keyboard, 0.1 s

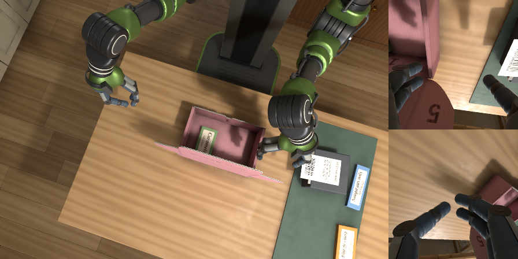R -193 777 236, 30 92 -26, 92 -20 35, 6, tips 0 -12 146, 12 11 146, -12 11 147. L 239 798 72, -14 95 -27, 95 6 -30, 87, tips 0 53 146, 12 -52 146, -12 -52 146. Base. Camera 933, 0 98 19, 100 0 0

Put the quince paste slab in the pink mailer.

R> x1 L> d22 s7 q1
